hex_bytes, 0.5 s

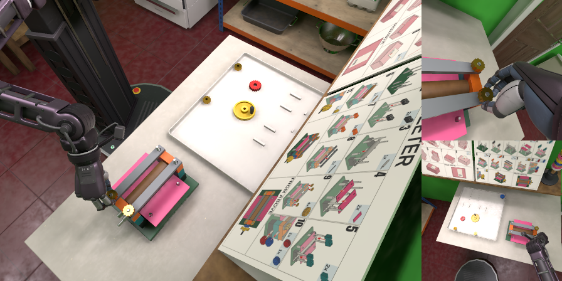R -272 663 219, 0 100 0, 11 0 -99, 16, tips 11 25 104, 22 56 105, 4 51 104, -9 36 46, -18 35 42. Base. Camera 802, -4 88 48, 100 4 0

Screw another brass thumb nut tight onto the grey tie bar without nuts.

8067FF8008008008007C77B666F84381590F82880490B82D8037E48427FB7E6835800800803
